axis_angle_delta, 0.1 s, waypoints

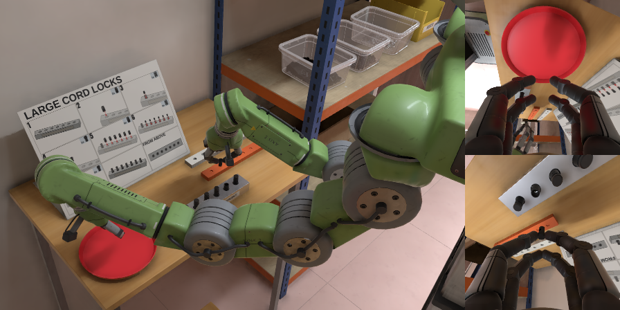R 563 -48 106, 33 -29 -90, 67 74 1, 8, tips 18 -13 146, 18 11 145, -18 4 146, -18 -6 145. L 607 303 104, 3 -45 -89, 100 7 0, 21, tips 18 19 146, 18 -19 146, -18 -18 146, -18 19 147. Base. Camera -24 780 943, 42 -64 -64, -81 -58 4

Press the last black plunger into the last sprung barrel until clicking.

right position: -3.5 1.9 -0.5; rotation: -0.03 0.11 -0.99 5.2; gripper: 0.0; thumb: 0.0 1.4 -0.7; index: 0.0 -2.2 -1.1; middle: 0.0 -2.3 -1.3; ring: 0.0 2.1 -1.2
left position: 0.0 -0.1 0.0; rotation: 0.10 -0.01 1.00 0.9; gripper: 2.2; thumb: 0.0 0.1 0.0; index: 0.0 0.0 0.0; middle: 0.0 0.0 0.0; ring: 0.0 0.0 0.0
base: -0.1 0.0 0.0
